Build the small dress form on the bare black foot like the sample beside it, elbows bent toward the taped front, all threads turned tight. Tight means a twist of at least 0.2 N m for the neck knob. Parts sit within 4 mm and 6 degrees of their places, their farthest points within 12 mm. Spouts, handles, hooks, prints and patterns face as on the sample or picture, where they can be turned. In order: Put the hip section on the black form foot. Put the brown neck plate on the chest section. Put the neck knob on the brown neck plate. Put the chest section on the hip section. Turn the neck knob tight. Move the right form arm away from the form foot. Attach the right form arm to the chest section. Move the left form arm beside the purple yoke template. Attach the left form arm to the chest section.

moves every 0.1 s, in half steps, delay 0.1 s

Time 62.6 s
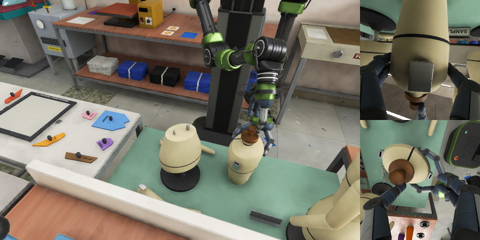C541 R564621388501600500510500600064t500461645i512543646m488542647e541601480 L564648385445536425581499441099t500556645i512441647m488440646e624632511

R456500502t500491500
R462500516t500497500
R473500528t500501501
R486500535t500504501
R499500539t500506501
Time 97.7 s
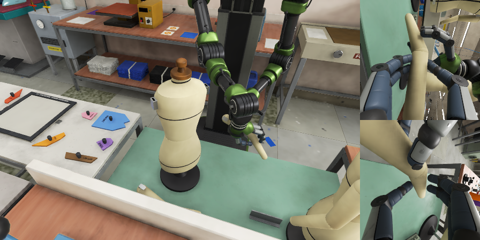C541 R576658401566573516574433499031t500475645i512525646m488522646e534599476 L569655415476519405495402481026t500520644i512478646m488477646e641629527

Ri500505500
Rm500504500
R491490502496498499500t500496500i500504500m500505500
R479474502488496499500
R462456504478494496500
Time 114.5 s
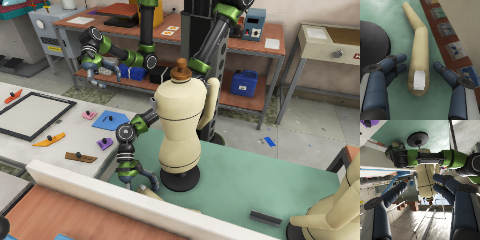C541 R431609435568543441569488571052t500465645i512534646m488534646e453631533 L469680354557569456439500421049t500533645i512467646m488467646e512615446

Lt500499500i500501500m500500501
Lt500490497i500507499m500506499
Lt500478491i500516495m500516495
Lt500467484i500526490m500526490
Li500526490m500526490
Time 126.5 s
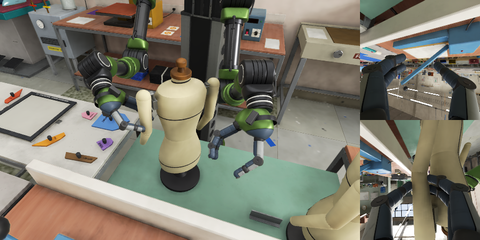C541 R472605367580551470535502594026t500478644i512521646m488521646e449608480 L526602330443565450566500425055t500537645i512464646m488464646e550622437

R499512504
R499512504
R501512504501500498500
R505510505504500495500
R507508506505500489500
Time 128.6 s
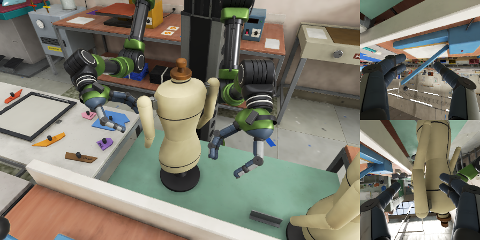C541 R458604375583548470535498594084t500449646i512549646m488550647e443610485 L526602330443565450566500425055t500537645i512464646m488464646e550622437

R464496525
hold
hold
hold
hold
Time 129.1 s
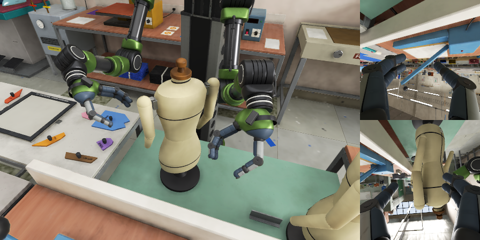C541 R451603380583548471535497594089t500446645i512553646m488553646e440611487 L526602330443565450566500425055t500537645i512464646m488464646e551622437

hold
hold
hold
hold
hold
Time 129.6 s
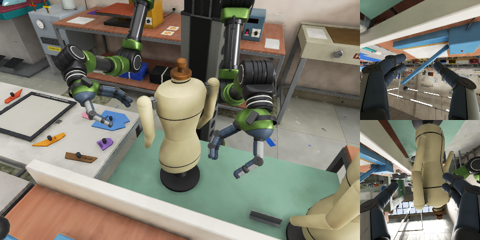C541 R451603380583548471535497594090t500446645i512553646m488553646e440611487 L526602330443565450566500425055t500537645i512464646m488464646e550622437

hold
hold
hold
hold
hold
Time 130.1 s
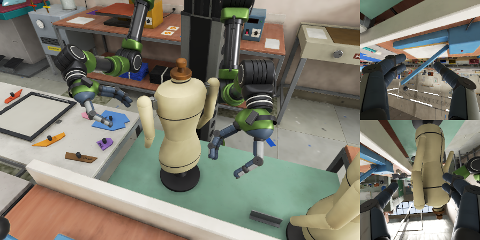C541 R451603380583548471535497594090t500446645i512553646m488553646e440611487 L526602330443565450566500425055t500537645i512464646m488464646e550622437

done
